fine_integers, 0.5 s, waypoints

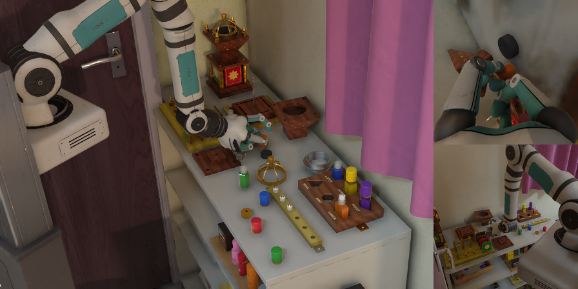R 617 -170 22, 76 -26 -59, 14 96 -25, 22, tips 0 -19 145, -22 7 87, -9 -14 111, -12 17 147, -39 -13 146. Base. Camera -594 -1286 1115, 57 61 -55, 69 -72 -8
61702,-17045,2219,221,22269,-3572,2231,0,-1934,14535,-2152,732,8718,-940,-1408,11143,-1233,1723,14737,-3868,-1299,14645,0,0,0

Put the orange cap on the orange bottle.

61633,-17072,2709,220,22271,-3573,1918,0,-1635,14633,-2013,655,9335,-1150,-1644,10477,-1047,1333,14557,-3862,-1301,14640,3,1,0
